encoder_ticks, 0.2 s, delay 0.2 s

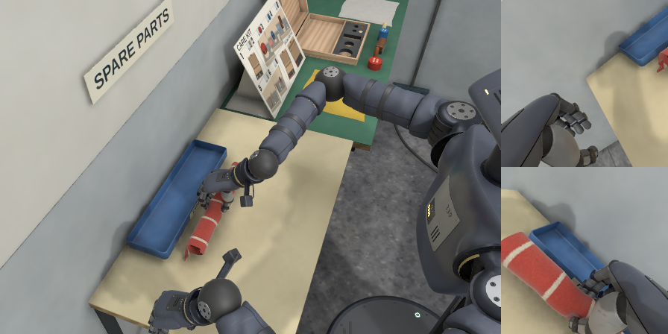R joints 87 32 -100 96 -139 67 -100, 639 -115 67, 13 -3 -99, 99 -4 13, 31, tips 16 21 125, 21 68 126, 4 65 126, -13 62 121, -28 60 109. L joints 77 50 -71 94 64 -67 31, 634 244 133, 0 0 -100, -98 21 0, 26, tips 15 -26 124, 21 -67 126, 4 -67 125, -12 -68 122, -28 -70 109. Torso joints 645. Base. Camera 437 611 1015, 10 -68 -73, -99 -14 0
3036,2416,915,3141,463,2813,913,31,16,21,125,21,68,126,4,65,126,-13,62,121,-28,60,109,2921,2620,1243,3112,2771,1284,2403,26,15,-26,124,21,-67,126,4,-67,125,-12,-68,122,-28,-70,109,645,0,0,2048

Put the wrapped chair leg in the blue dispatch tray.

3040,2456,914,3137,474,2777,876,15,17,46,119,20,54,122,4,58,124,-13,59,121,-27,61,109,2921,2621,1243,3113,2771,1284,2403,26,15,-26,124,21,-67,126,4,-67,125,-12,-68,122,-27,-70,109,645,0,0,2048
